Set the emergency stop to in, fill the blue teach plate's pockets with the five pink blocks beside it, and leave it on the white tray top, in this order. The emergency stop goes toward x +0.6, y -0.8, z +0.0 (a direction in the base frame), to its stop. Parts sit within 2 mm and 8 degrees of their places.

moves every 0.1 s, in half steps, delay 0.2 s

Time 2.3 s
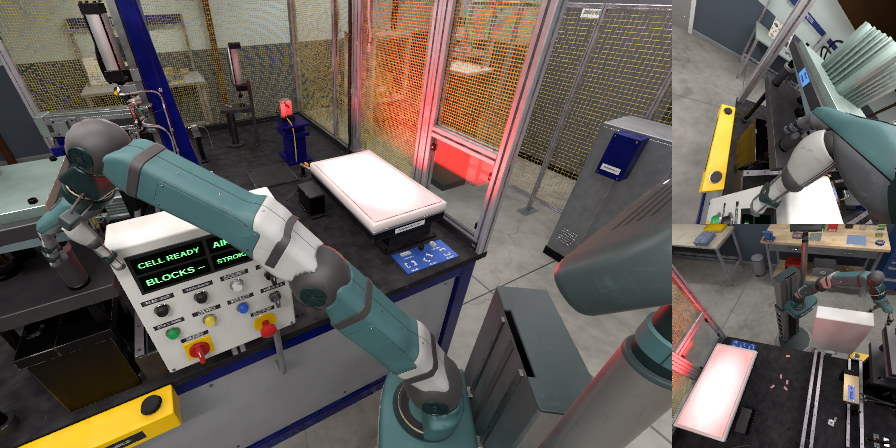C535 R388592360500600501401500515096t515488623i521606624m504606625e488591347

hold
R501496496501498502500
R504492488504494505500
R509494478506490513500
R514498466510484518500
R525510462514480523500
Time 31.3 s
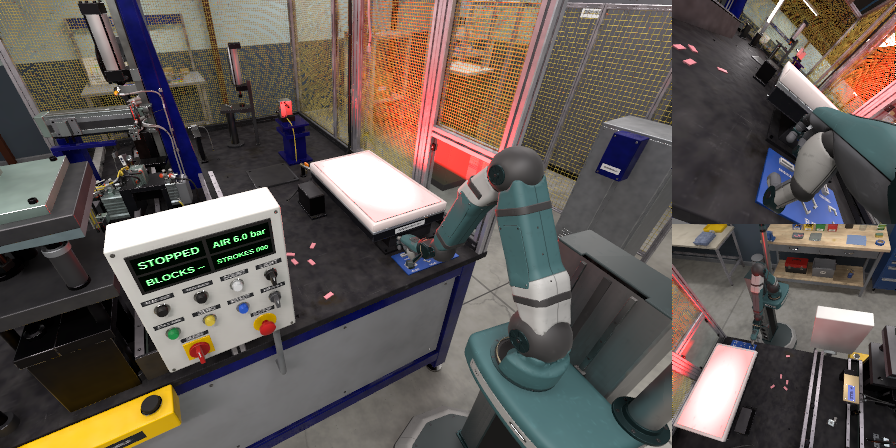C535 R556695474488596527472471592036t515512611i515581612m507544574e586573399

B500500498
B500500487
B500500469
B500500452
B500500442
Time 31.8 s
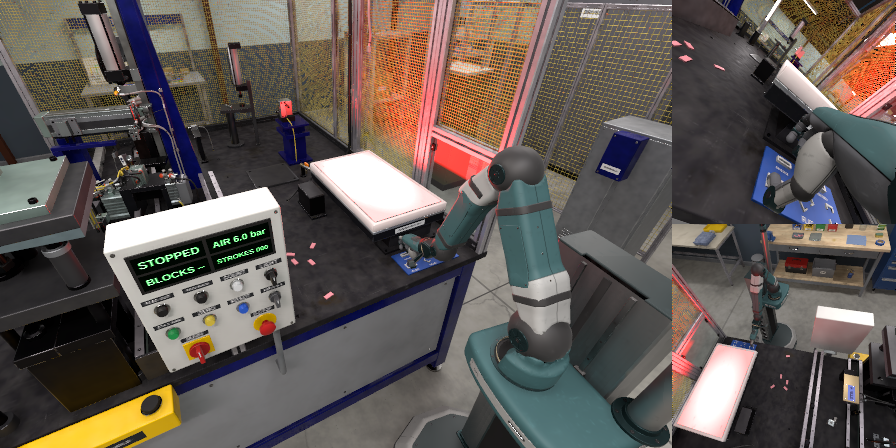C535 R559695476489596527474471592036t515512611i515581612m507544574e587573400

R502500499 B500500440
B500500447
R500500500 B500500460
B500500478
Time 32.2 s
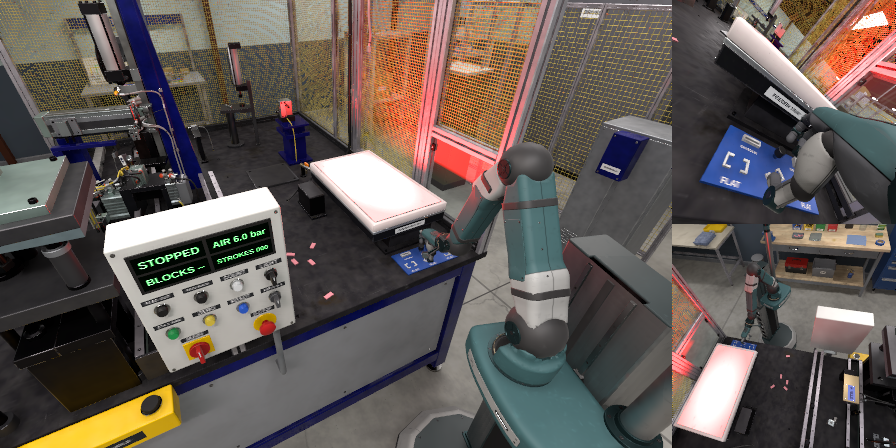C535 R579695483494596528490471595036t515512611i515581612m507544574e593573404

hold
R498500501
hold
R500500500
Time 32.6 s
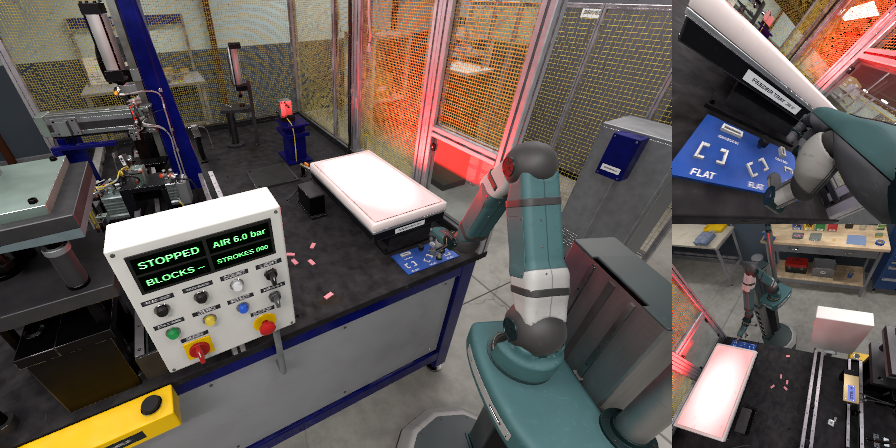C535 R586695485496596529496471596036t515512611i515581612m507544574e597573405

hold
hold
R513506506497502499500
R529512516496506499500
R547522526496510499500
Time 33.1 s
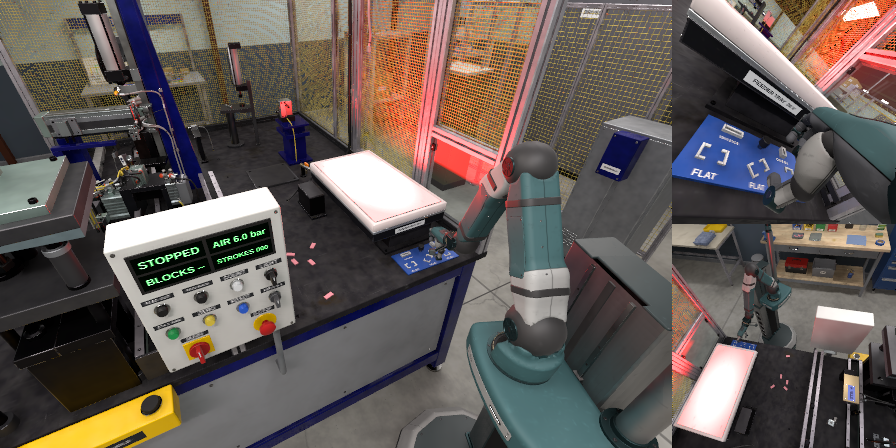C535 R586695485495596529495471596036t515512611i515581612m507544574e596573405

R564530533491512499500
R574536538484514497500
R579534541478514497500
R574526538474512498500
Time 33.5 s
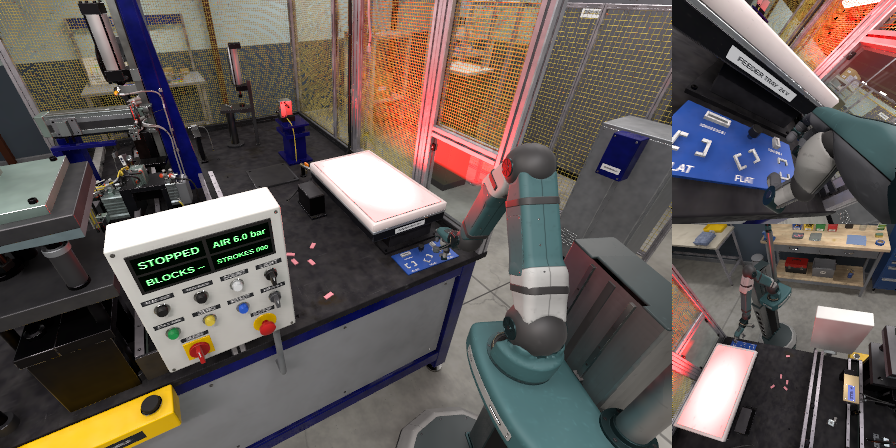C535 R595700490498597524502476597036t515512611i515581612m507544574e600577411

R564520533473510501500
R548516524479508501500
R532516514487504500500
R517510507494502500500
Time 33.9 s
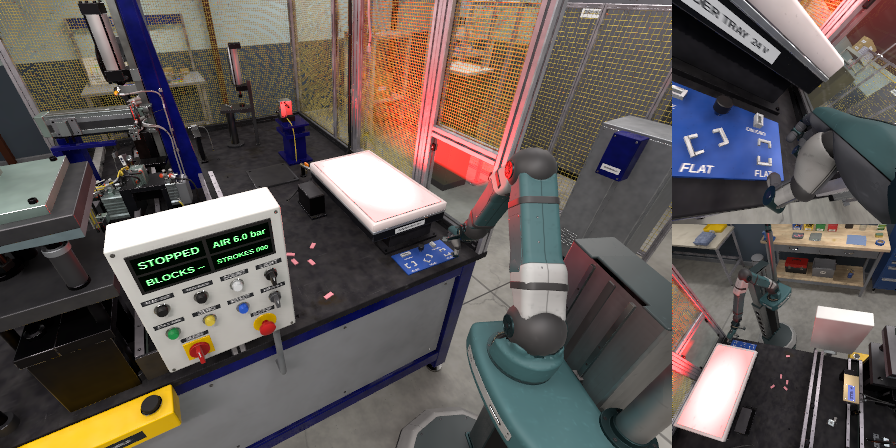C535 R610706498500600506510494599036t515512611i515581612m507544574e606582417

hold
hold
hold
hold
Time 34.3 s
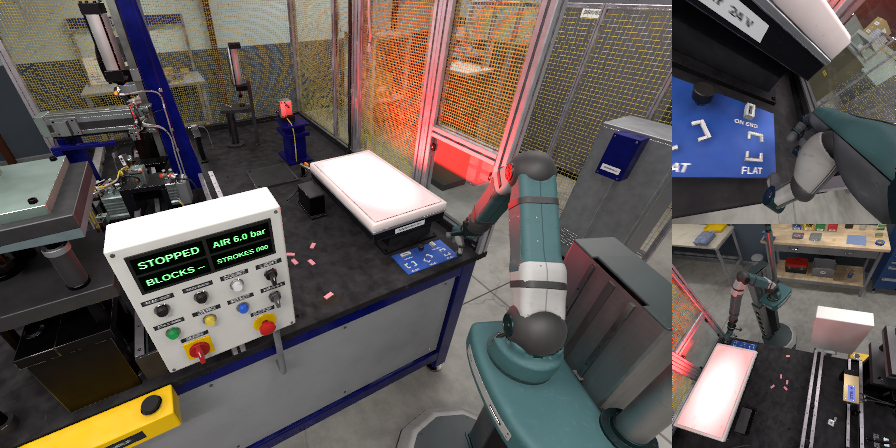C535 R614708500500600499512501599036t515512611i515581612m507544574e608584419

R503514501
R503528501
R502532499
R502526499
R502514499
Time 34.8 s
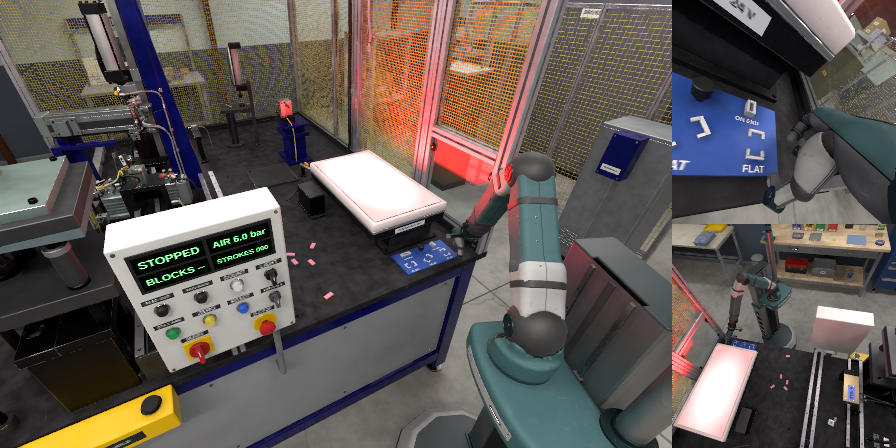C535 R614711500500600500513500599036t515512611i515581612m507544574e608586421

R500504500
hold
hold
R490502495500498500500
R477502489500496500500
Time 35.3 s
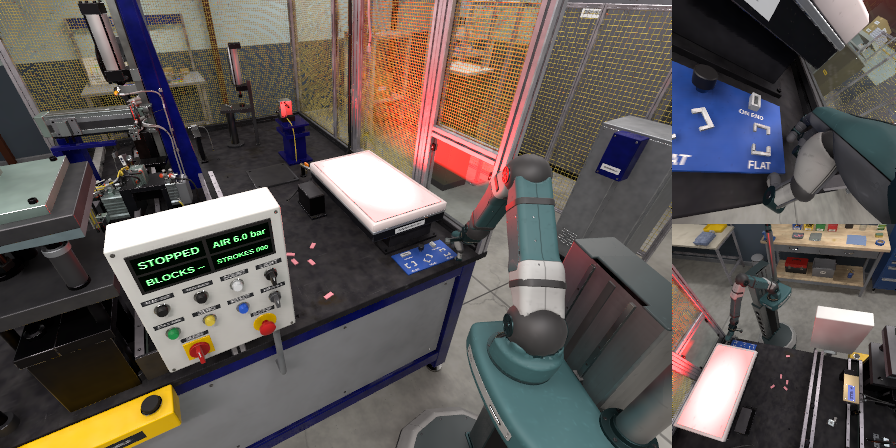C535 R615715500500600500513500599036t515512611i515581612m507544574e608588423

R461502477500494500500
R452502470498490501500
R447502461498490501500i501498500
R445502457500490500500
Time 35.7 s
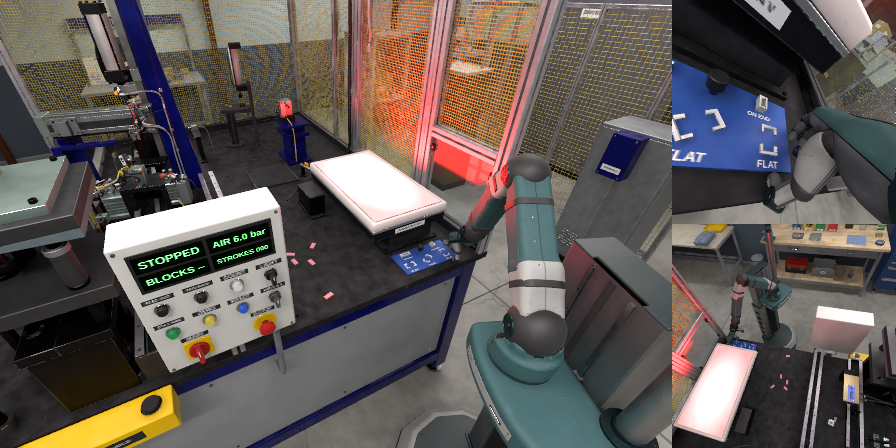C535 R610715497500600500510500599036t515512611i515583612m507544574e606587422

R446502453500488500500i501497500
R448502452497488499500i501497500
R449502454498488501500i501497500
R452502457498490501500i501497500
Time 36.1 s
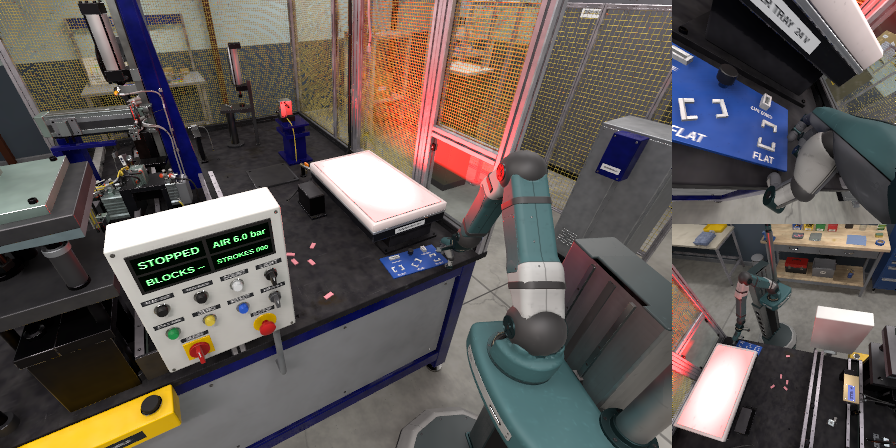C535 R600715489500600501503499600036t515512611i515583612m507544574e602584419

R461502465498492501500i501497500
R470502474498492501500
R481502487
hold
